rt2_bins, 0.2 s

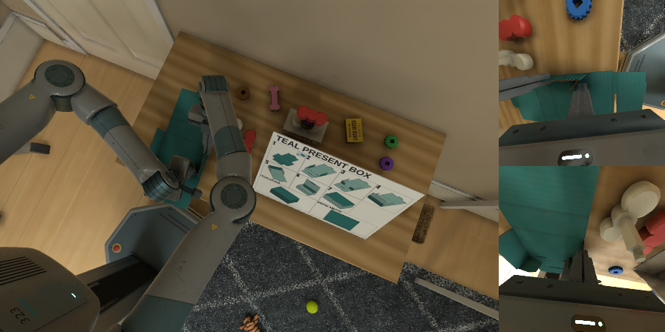R 560 -21 37, -52 -13 -85, 29 -96 -3, 2. L 468 -12 21, 27 8 -96, -92 -28 -29, 0. Base. Camera 485 -264 1009, 11 9 -99, 57 -82 -1

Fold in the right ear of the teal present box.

0 128 128 128 128 128 128 255 135 124 128 129 127 128 255 128 128 128
